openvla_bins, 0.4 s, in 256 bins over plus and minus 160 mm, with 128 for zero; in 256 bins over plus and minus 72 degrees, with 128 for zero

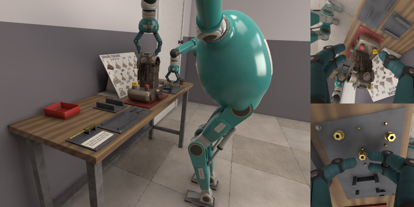R 141 -168 1528, -4 94 33, 85 20 -48, 19, tips 0 -19 130, 12 17 130, -12 17 131. L -34 -253 897, -4 82 57, -100 -4 -2, 63, tips 0 41 145, 12 -39 147, -12 -39 147. Base. Camera 1063, 4 -94 -33

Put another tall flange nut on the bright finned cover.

127 146 134 129 128 128 38 128 128 128 128 128 128 128 128 128 128 128 128 128 128 128 128 128 128 128 128 128 128 128 128 128 128 128 128
